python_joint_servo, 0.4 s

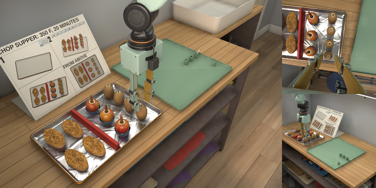R joints -25 39 107 0 34 23, 708 315 99, 1 0 -100, 3 -100 0, 53. Torso joints 158. Camera 211 810 728, 54 -53 -65, -71 -71 -1
arm.servo_j([-0.434, 0.683, 1.864, -0.001, 0.589, 0.409])
arm.gripper.move(0.053)
torso.move(0.158)

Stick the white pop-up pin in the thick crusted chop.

arm.servo_j([-0.331, 0.625, 1.877, -0.010, 0.637, 0.563])
